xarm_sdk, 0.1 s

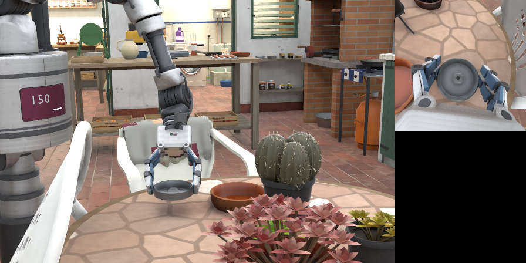R 603 13 800, 42 -59 -69, -82 -58 0, 95. Camera 1318 -844 1169, -58 78 -21, 80 59 -2
arm.set_servo_cartesian([602.7, 13.2, 799.8, 179.6, -46.5, -54.4])
arm.set_gripper_position(673)

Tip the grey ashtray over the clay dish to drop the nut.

arm.set_servo_cartesian([629.2, 46.1, 811.9, 179.8, -46.5, -54.3])
arm.set_gripper_position(601)
